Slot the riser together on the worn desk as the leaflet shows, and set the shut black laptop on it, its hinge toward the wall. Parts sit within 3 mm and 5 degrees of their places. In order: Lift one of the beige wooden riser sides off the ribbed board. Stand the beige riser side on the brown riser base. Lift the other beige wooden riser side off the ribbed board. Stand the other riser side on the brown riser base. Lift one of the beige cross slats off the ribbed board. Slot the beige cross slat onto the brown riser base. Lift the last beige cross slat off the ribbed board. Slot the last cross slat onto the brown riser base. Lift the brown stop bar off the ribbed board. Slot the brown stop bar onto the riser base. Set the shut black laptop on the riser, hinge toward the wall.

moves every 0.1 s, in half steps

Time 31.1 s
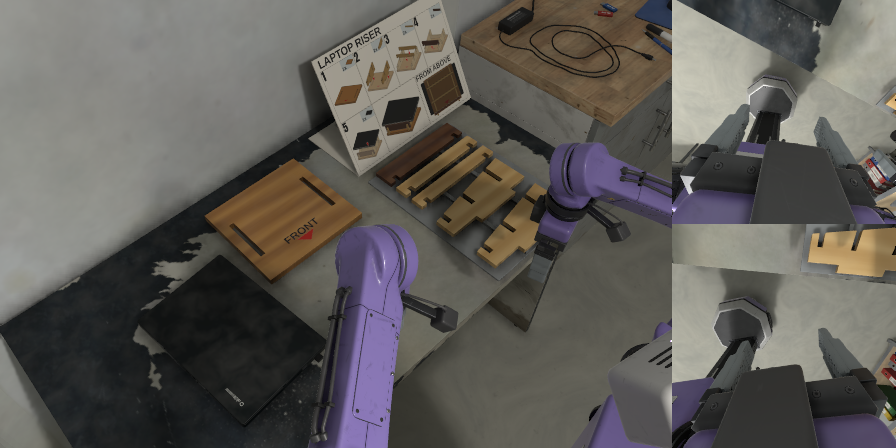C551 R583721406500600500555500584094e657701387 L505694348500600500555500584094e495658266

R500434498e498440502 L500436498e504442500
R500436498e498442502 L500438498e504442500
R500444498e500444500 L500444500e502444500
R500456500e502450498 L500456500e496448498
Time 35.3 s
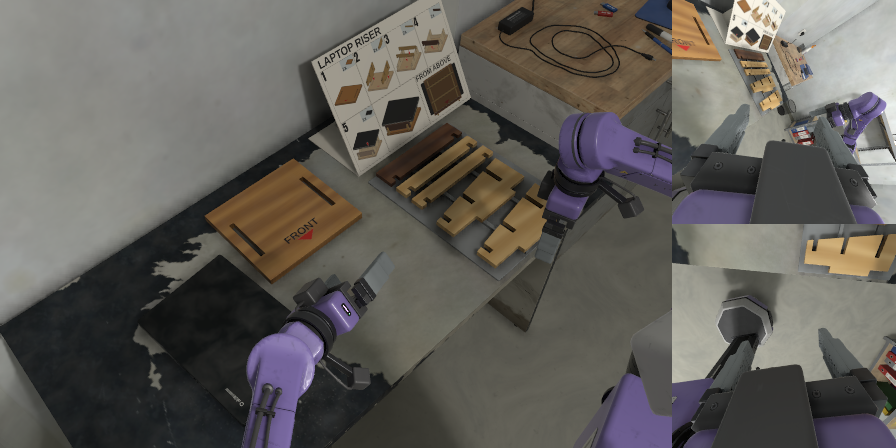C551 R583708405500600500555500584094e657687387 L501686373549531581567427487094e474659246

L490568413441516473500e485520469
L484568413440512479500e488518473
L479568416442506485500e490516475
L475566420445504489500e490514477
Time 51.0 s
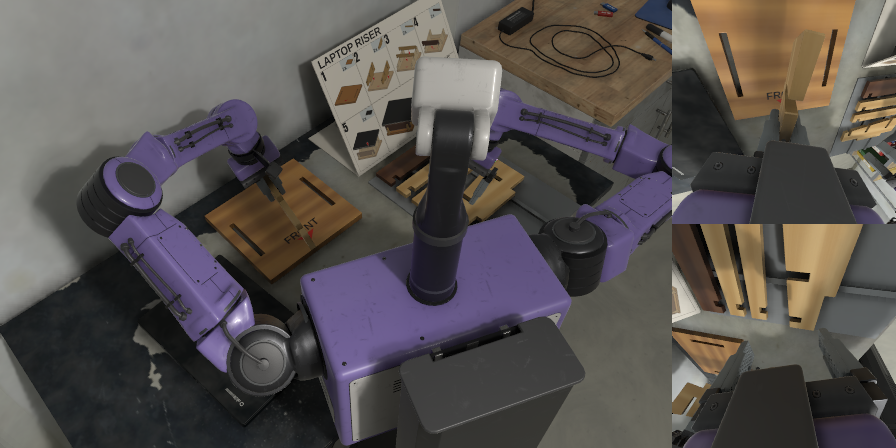C551 R555751474471596496578521442094e640699429 L456742465523597506584477550016e419655388

R587578535485534467500 L383572492487468537500e522498522
R577568529487530471500 L397570493489470533500
R560554523490524477500 L419566493490478527500
R542536516495516484500 L446556497493486517500
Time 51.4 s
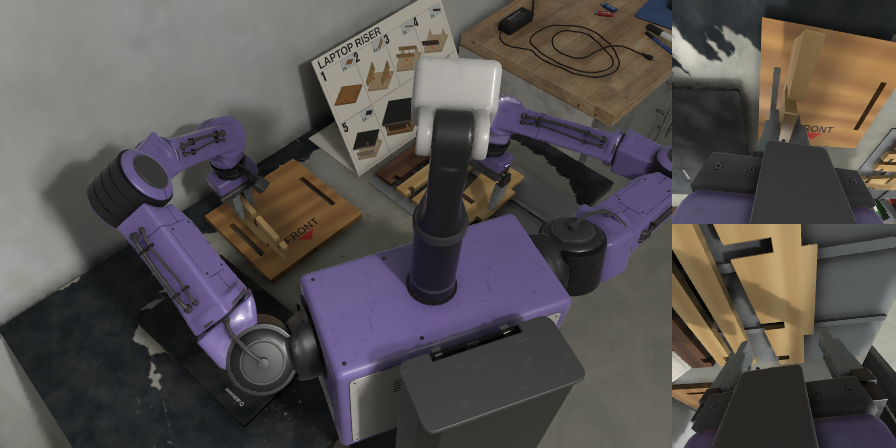C551 R568762479486599492569504428094e639700430 L439753464504600502577496564016e422655392

L472542496497492508500
L488526499
hold
hold
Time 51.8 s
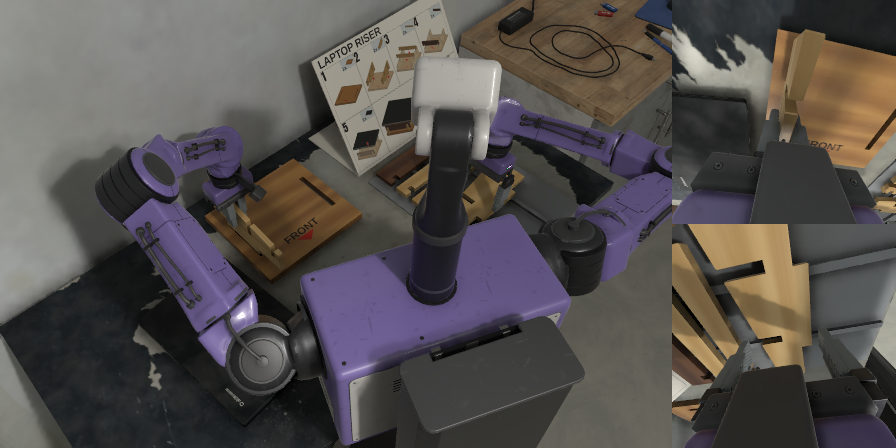C551 R570765480489599491566500425094e639701430 L435759464500600500574500567016e423657395

hold
hold
L502502500
L502506500
L502510500
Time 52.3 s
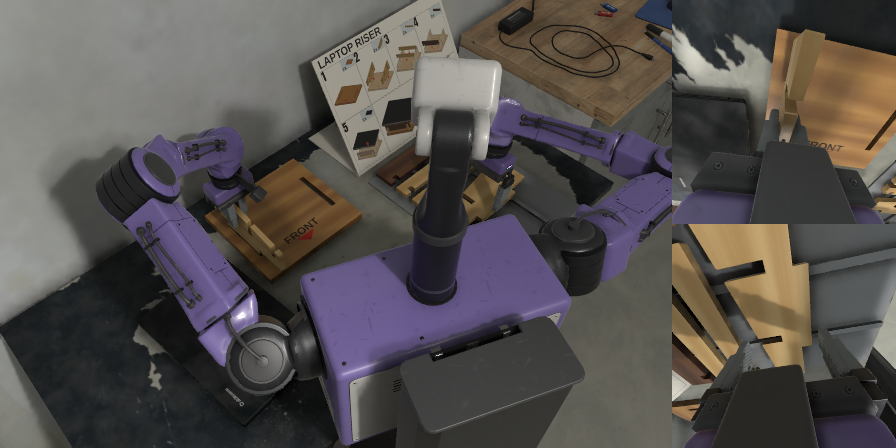C551 R570765480489599491566501425094e639701430 L435759464500600500574500567016e423657395

L500512500
L500514500
L500514500
L500516498
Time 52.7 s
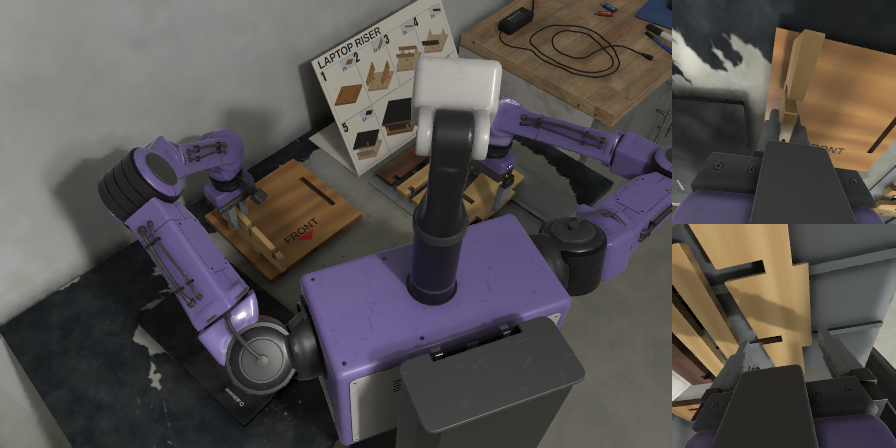C551 R570765480489599491566501425094e639701430 L435762464500600500575500567016e423658396

L500516500
L500514500
L500514500
L500514500
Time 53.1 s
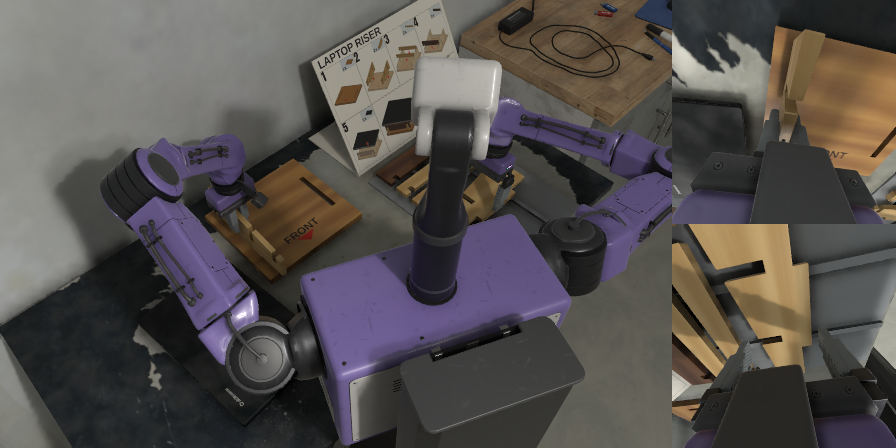C551 R570765480489599491566501425094e639701430 L435764464500600500575500567016e423659397

L500514498
L500512498
hold
hold
hold
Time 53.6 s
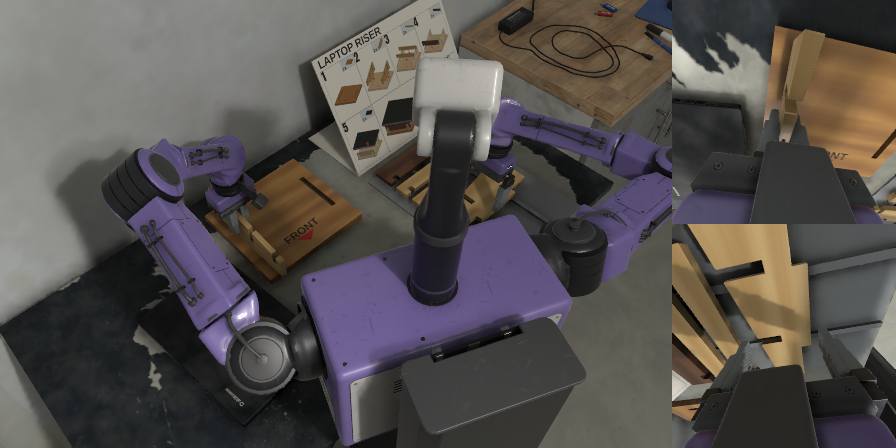C551 R570765480489599491566501425094e639701430 L435765464500600501575500567016e423660397

R498512500 L500506498500500500526
R498522502 L500502498e494502497
R500536502 L500500498
R500542500e494514505
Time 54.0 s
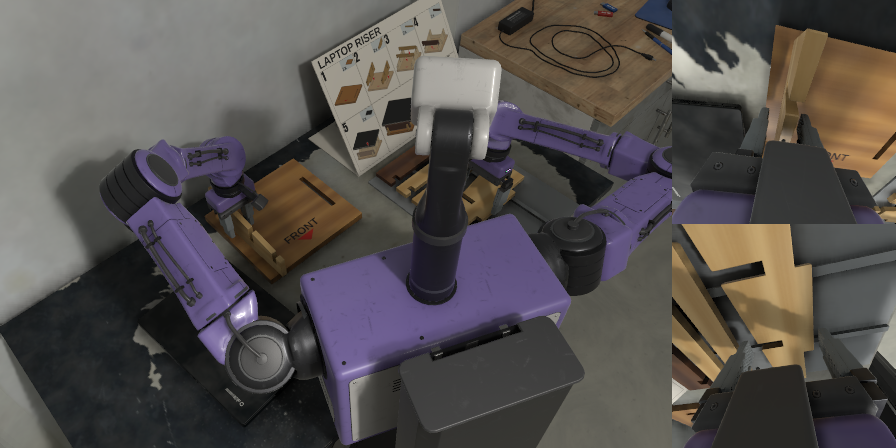C551 R570768480489599491566500425094e639701431 L435765464500600500575500567042e423660397

R502540498e496514502
R500530498e496514502
R500518500500500500500
hold
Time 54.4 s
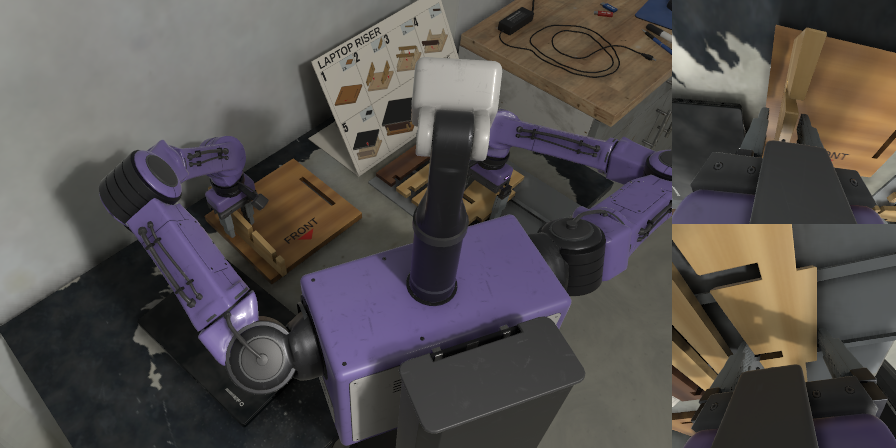C551 R570773480489599491566500425094e638703431 L435765464500600500575500567042e423660397

R500502500
hold
R500500500500500500460
R500500500500500500460
R500500500500500500460
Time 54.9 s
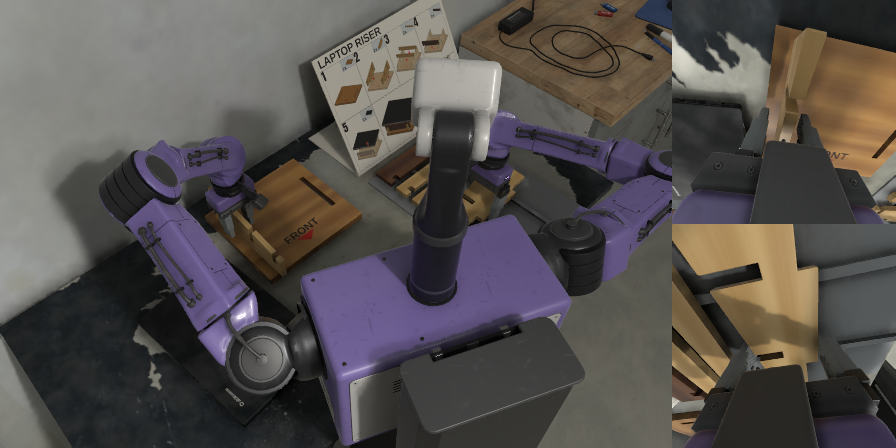C551 R570773480489599491566500425086e638704431 L435765463500600501575500567042e423660397

R500500500500500500490
R500500500500500500490
R500500500500500500490
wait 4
R500490500 L500486500
R498474498 L500470500
R492444497502498502500 L500442500
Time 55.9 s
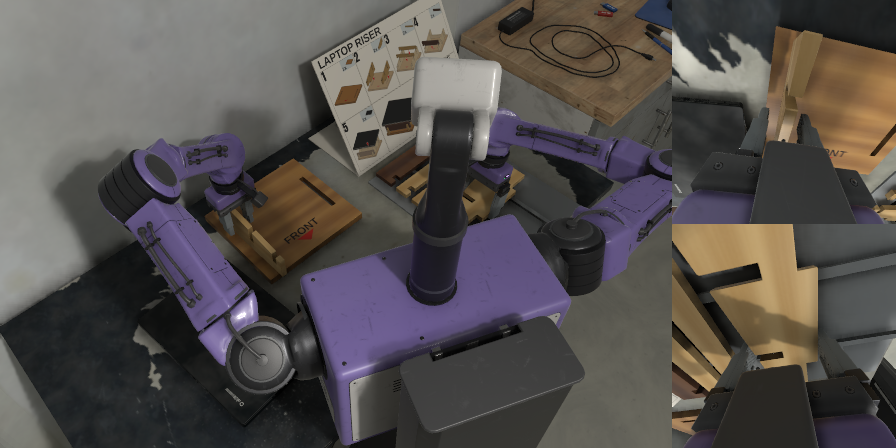C551 R570770480489599491567500425086e639703431 L435761464500600500575500567042e423658395

R481418492503494506500 L504420500
R469390489505488510500 L514408501502504496500
R456376484505484514500 L530406501503510490500e491470463
R448368480507482515500 L552416503506518481500
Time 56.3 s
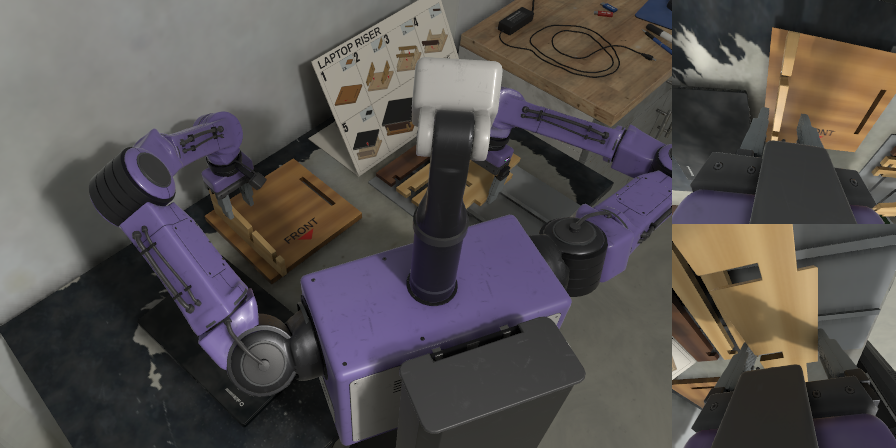C551 R565754478484598493571506430086e639699430 L438748464503600502577497564042e423653391

R442370479508480517500 L571426506508524473500
R433386474510476521500e493486509 L587436506511528467500e484500483
R425408470512472525500e491494511 L595440508511532465500e472512482
R413436465513470529500 L601442507513534465500
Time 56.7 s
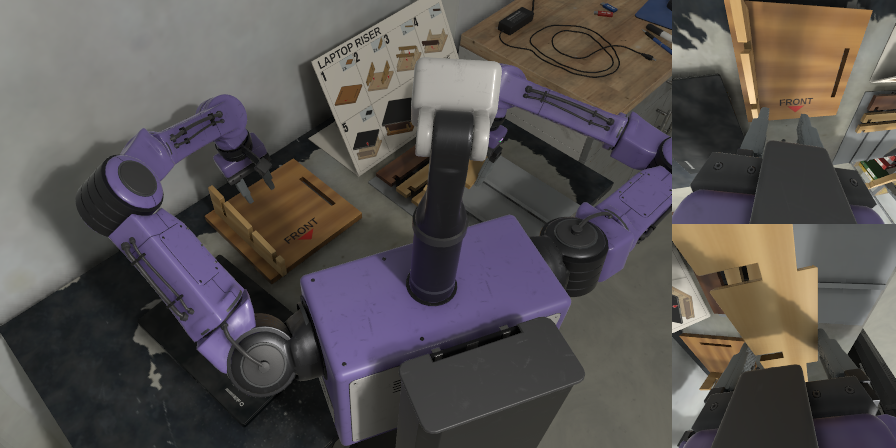C551 R552735473471596496579521443086e638696432 L454736465523597506584477548042e418653386

R404456462513468531500 L601442505513534463500
R400470461515466533500 L601444505513534463500
R398474459515464535500 L601444505513534463500
R398476459517464535500e482514520 L601442505513534463500
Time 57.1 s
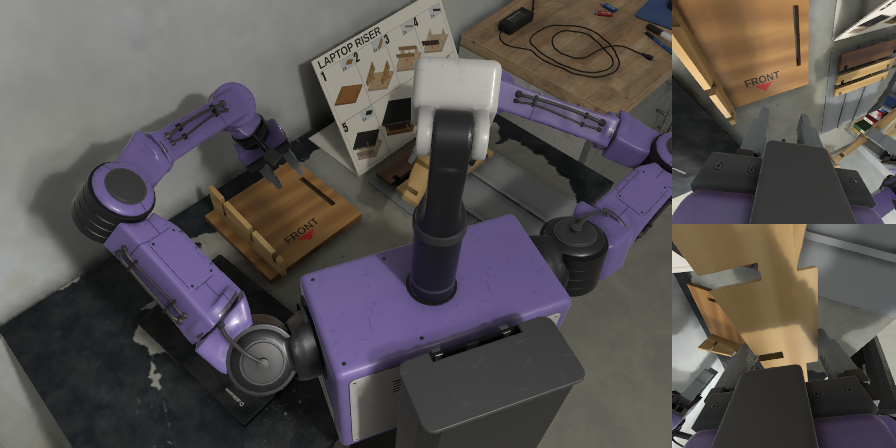C551 R538731468457590496583538459086e636697434 L469728466541591506586459531042e416655387

R398474459515464535500e478518524 L601442503513534463500
R396474457515464535500e470522529 L601442503513534461500
R396474457515464535500 L599440503513534463500
R400476457515466533500 L595444504513532463500
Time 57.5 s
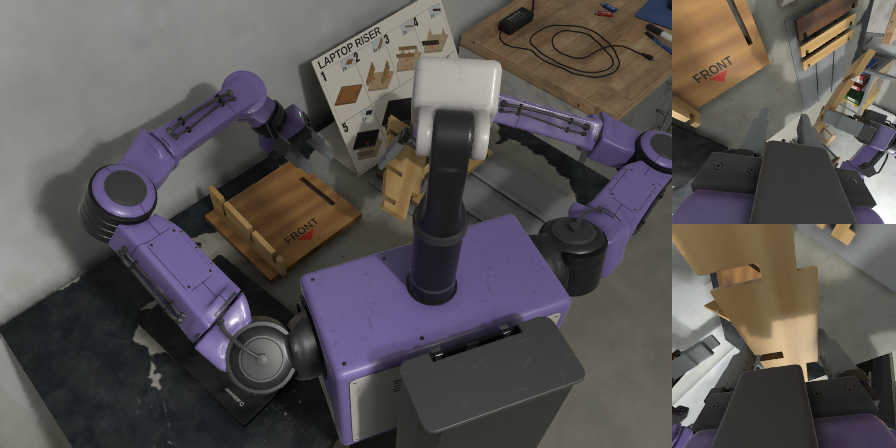C551 R521727461442581493580556480086e632700439 L485718466560580503579440512042e416660390

R406476460515468533500 L589448502511530467500e505532530
R425480466512474527500 L572458500510524473500
R444484475510480521500 L552468499508516479500
R467490485 L530482499505510488500
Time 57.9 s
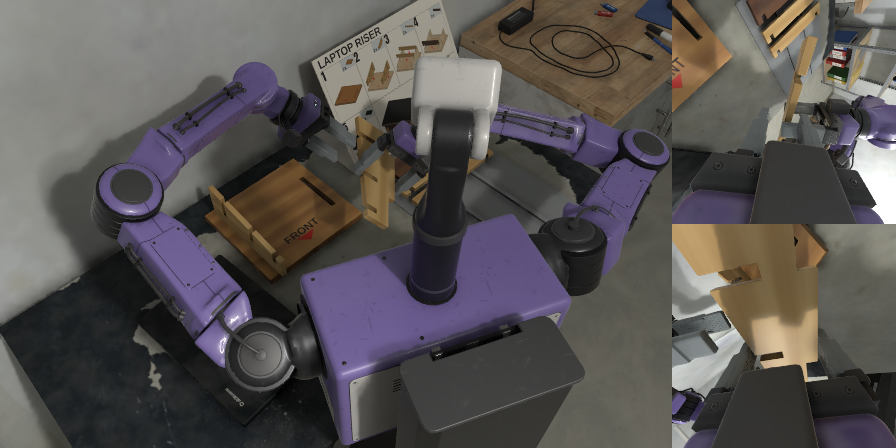C551 R509724456432573489574568495086e626702443 L496711467571570498570429498042e417664394

R483494491503494506500
L504496500
hold
hold
L516514499
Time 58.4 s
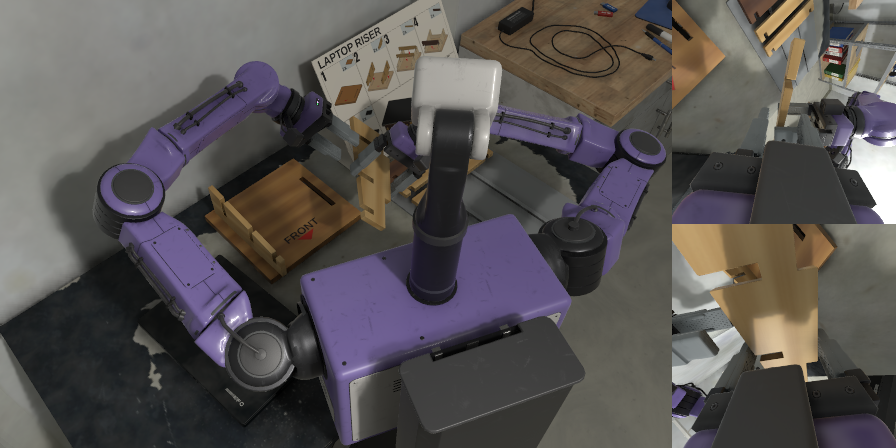C551 R507723455431572489573569497086e625703444 L497711467572569497569428497042e417665395

L532530499498500498500
L548546498
L554552499498500498488
L550548498500500500500
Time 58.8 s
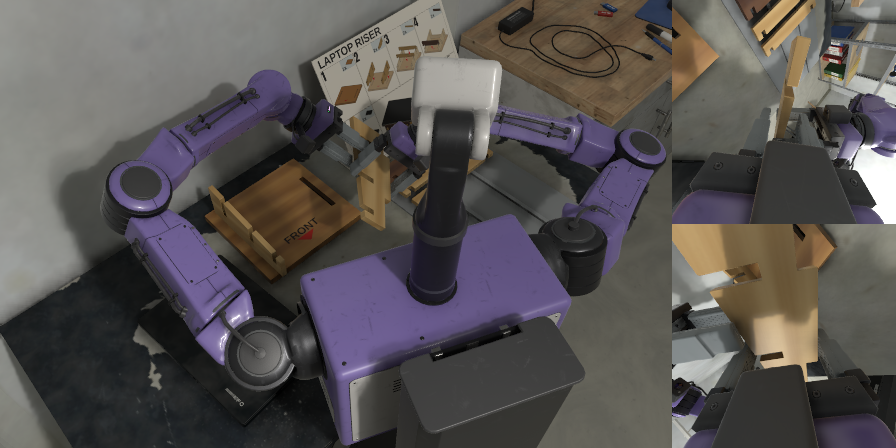C551 R507723455431572489573569497086e625703444 L504717467573568496568427498029e420666398

R500500500 L542540496
L528524496
L514512499
L504504500
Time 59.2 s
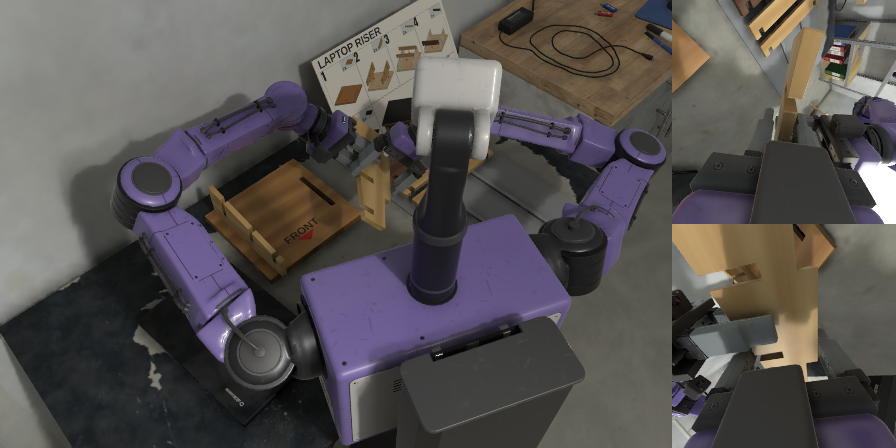C551 R507723455431572489573569497086e625703444 L509722466573569497569427497030e422667401

hold
hold
L500500500500500500470
hold
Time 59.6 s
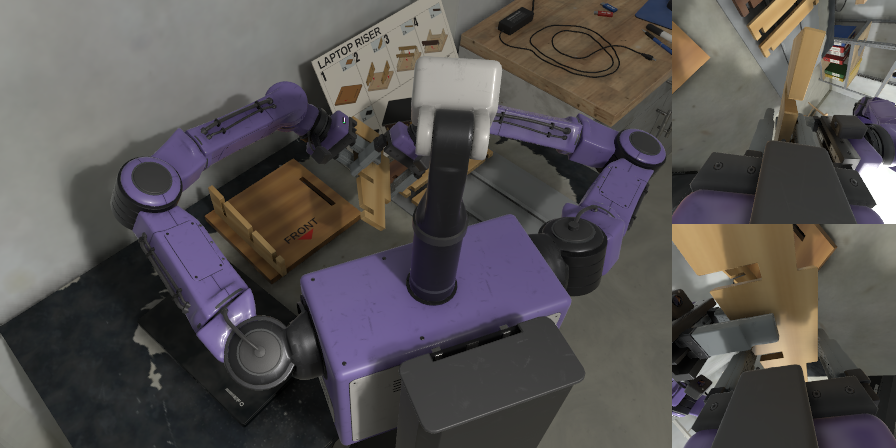C551 R507723455431572489573569497086e625703444 L509722466573569497569427497016e422667401

hold
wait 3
R500498500500500500510
hold
R500500500
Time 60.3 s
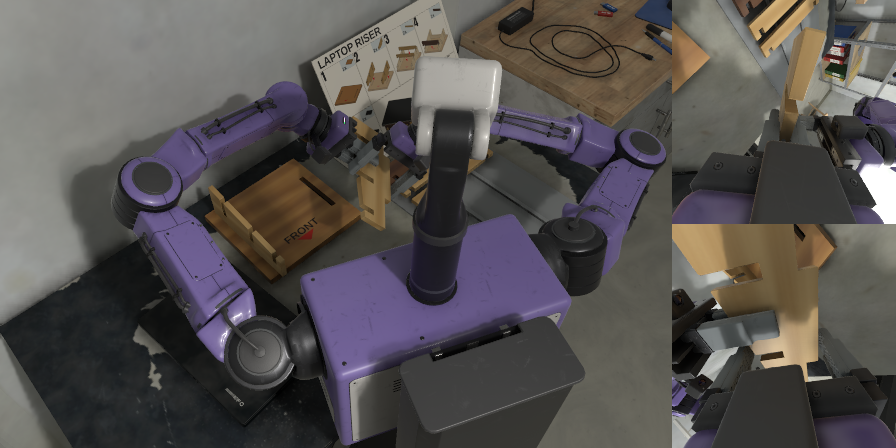C551 R507723455431572489573569497094e625703444 L509722466573569497569427497016e422667401

hold
R506494499
R516484503
R533474509500502498500e525492484 L496498502500498502500
R552470518498504496500e528488477 L491498509499494506500
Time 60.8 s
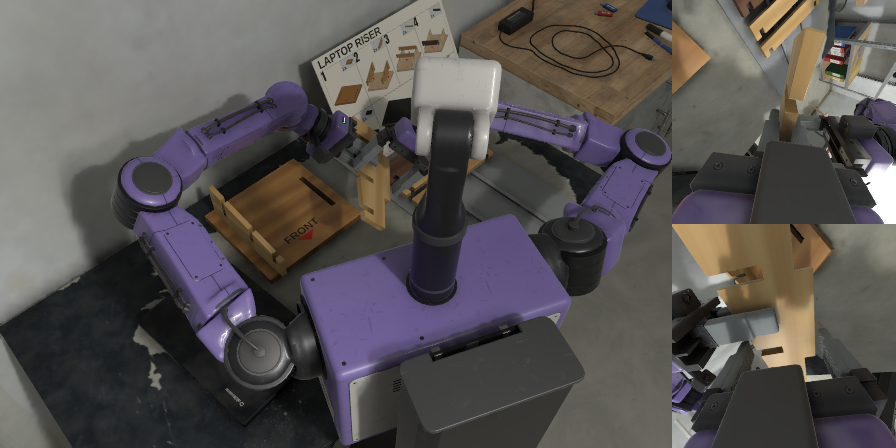C551 R511721456432572489573568496094e627702443 L509722466572569497569428498016e422667401

R565486532495512488460e534486473 L480498520495488512500
R571514550492520481460e530488475 L469498533492480521500
R572546564488528475460e522492480 L457502542488474529500
R573566572487532469486e515498487 L450506549489468533500
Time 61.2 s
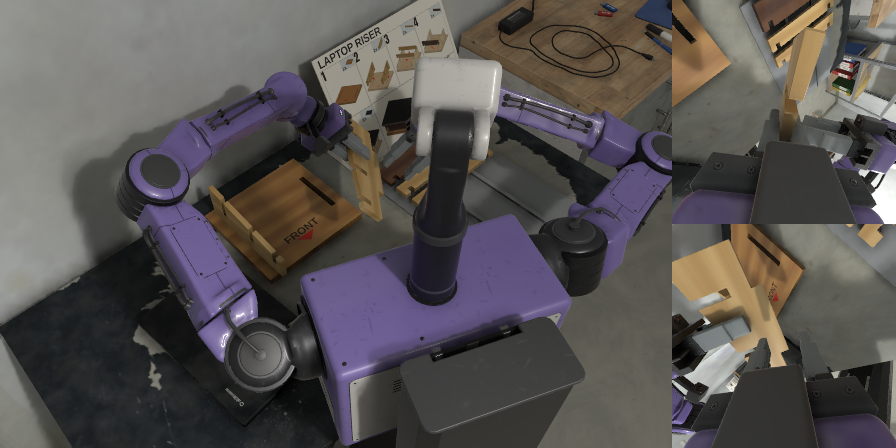C551 R522723464438578493578560484040e632700439 L504722472564577501577437509016e425663401

R573576576485534467500e507500493 L446518551489466537500
R573580576485536465500e504500498 L444534553487466537500
R573580576485536465500e498506502 L442550553487466537500
R573578576485536465500 L442564553487466537500
